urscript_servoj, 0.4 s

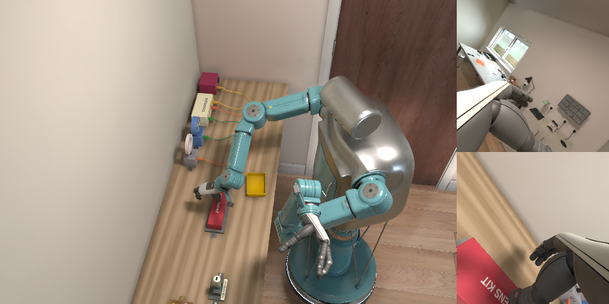R joints 89 9 -107 73 47 -82 91, 592 -97 83, -3 -23 -97, 94 -32 5, 62, tips 21 9 125, 21 87 125, 4 87 125. L joints 68 -2 9 129 103 90 -109, 394 482 561, 74 66 -15, 66 -75 -4, 96, tips 15 12 123, 21 -106 124, 4 -106 125. Torso joints 316. Base. Camera 634 1013 1691, -8 -64 -77, -98 17 -4
servoj([1.5552, 0.1553, -1.8710, 1.2784, 0.8145, -1.4299, 1.5902]) # right
rq_move(89) # right
set_thumb([0.021, 0.009, 0.125]) # right
set_index([0.021, 0.087, 0.125]) # right
set_middle([0.004, 0.087, 0.125]) # right
servoj([1.1953, -0.0352, 0.1492, 2.2534, 1.8045, 1.5707, -1.9053]) # left
rq_move(0) # left
set_thumb([0.015, 0.012, 0.123]) # left
set_index([0.021, -0.106, 0.124]) # left
set_middle([0.004, -0.106, 0.125]) # left
set_torso([0.316])
set_base([0.000, 0.000, 0.0000])

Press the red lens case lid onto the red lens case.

servoj([1.6739, 0.3972, -1.8561, 1.6923, 0.6710, -1.4280, 1.8094]) # right
rq_move(85) # right
set_thumb([0.015, 0.007, 0.124]) # right
set_middle([0.004, 0.086, 0.125]) # right
servoj([1.1935, -0.0354, 0.1490, 2.2547, 1.8044, 1.5707, -1.9052]) # left
set_base([0.000, 0.000, -0.0001])
